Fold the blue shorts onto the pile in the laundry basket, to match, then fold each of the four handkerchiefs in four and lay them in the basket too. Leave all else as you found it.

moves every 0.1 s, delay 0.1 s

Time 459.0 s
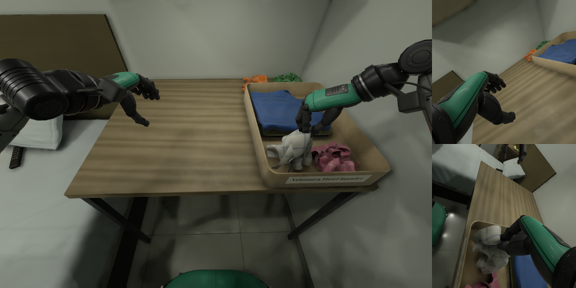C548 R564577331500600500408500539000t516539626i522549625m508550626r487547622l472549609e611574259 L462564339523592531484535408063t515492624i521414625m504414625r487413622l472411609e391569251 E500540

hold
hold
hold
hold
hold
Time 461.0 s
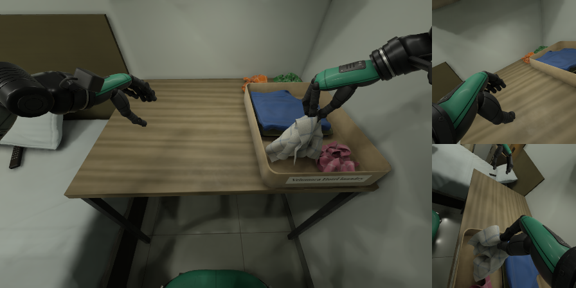C548 R563562332494600503410493542000t516539626i522549625m508550626r487547622l472549609e612569263 L460565340538590523488530405061t515491624i521415625m504415625r487414622l473413609e390569247 E500540

R498466502502502505500 L493502502495500489500t500496500i500503500
R498467503502502504500 L492503501495500489500t500501500i500501500m500502500r500502500l500501500
R498467503502502504500 L492503501495501489500
R496467503502503505500e500486511 L493503501495501489500t500501500l500501500
R486473504503504505500e498490509 L494503501495500489500
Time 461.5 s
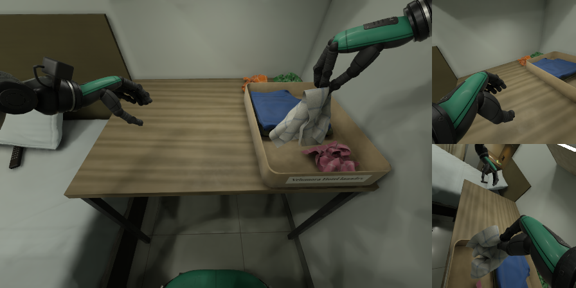C548 R562544334486599507412485546000t516539626i522549625m508550626r487547622l472549609e612562269 L456566340556582514492522403057t515489624i521418625m504417625r487417622l473414609e390571243 E500540

R476480506504504506500e494496510 L494503500496499489500l500501500
R470483507505504506500 L493504500496499489500m500501500
R469484508505504506500 L494505500496500489500i500501500m501500500
R469483507505504506500 L494504501497500488500t500499500m500501500
R470483507505505507500 L495504500496500488500t500499500m500500501r500501500
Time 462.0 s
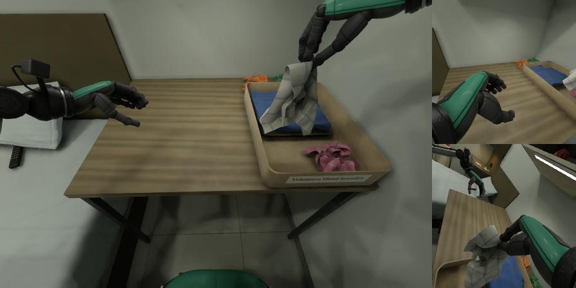C548 R548533337477596515418473550000t516539626i522549625m508550626r487547622l472549609e608559275 L454567340572569509496516401056t515489624i521418625m504417625r487417622l473415609e392575240 E500540

R470483507505505507500 L495504500496499488500t500495500i500502500m500501500
R470483507505504506500 L495504501496499489500t500499500i500501500l500501500
R470484507505504506500 L494505501497499489500
R470484507505505507500 L494504500497500488500t500501500m500501500r500501500
R470484507505505507500 L495504500496500488500
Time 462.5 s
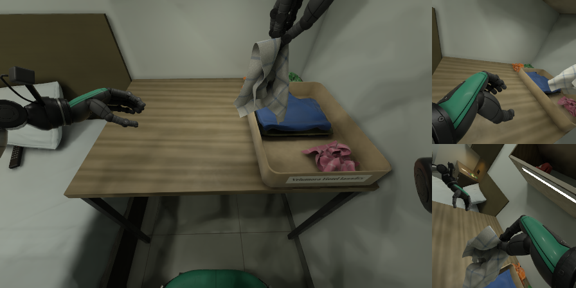C548 R532524341468591525426459554000t516539626i522549625m508550626r487547622l472549609e601558282 L451569340585553506501510401053t515487624i521420625m504418625r487418622l473416609e396580237 E500540

R470483507505504506500 L495505500496500488500t500499500
R470483507504504506500 L495504500496499488500t500499500
R469483507504505506500 L495504500496499489500l500501500
R469484507505505506500 L495505500496499489500
R472485506505504506500 L496505500497500489500
